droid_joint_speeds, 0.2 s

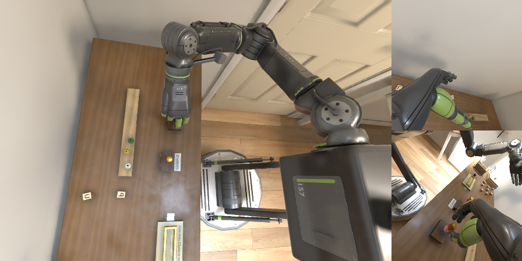R joints 47 62 -32 102 108 -93 -58, 404 -283 106, 1 0 -100, -5 100 0, 25, tips 16 27 124, 24 67 125, 6 68 125, -10 40 66, -21 39 60. L joints 52 26 -14 92 70 -74 68, 591 108 259, -1 -95 -30, -97 -7 24, 96, tips 15 12 123, 21 -106 124, 4 -106 125, -13 -107 122, -28 -104 102. Torso joints 355. Camera 480 -100 662, -22 -22 -95, -98 5 21

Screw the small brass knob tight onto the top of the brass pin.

[0.19, -0.23, -0.11, -0.24, 0.05, -0.45, -0.50, 0.68, 0.000, 0.000, 0.000, 0.000, 0.000, 0.000, 0.000, 0.000, 0.000, 0.000, 0.000, 0.000, 0.000, 0.000, 0.000, 0.00, 0.00, 0.00, 0.00, 0.00, 0.00, 0.00, 0.00, 0.000, 0.000, 0.000, 0.000, 0.000, 0.000, 0.000, 0.000, 0.000, 0.000, 0.000, 0.000, 0.000, 0.000, 0.000, 0.000]
